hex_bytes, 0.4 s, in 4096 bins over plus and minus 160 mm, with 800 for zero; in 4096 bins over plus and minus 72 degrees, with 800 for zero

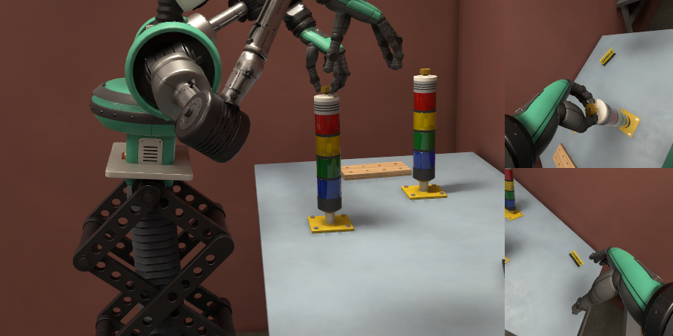R 186 155 1210, 0 100 1, 99 0 14, 96, tips 15 -12 123, 21 106 124, 4 106 125, -13 107 122, -28 104 102. L 155 243 1530, -1 100 1, -87 -1 49, 20, tips 17 -30 124, 24 -65 125, 6 -65 125, -10 -42 57, -22 -41 52. Base. Camera 580, -1 27 96, 100 6 0

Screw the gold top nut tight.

8008008008008008000008008008008008008008008008008008008008008008007F27FD80A800802D10F217F27F87FF8008008008008008007F57EE7F27F87EA7EC800800800
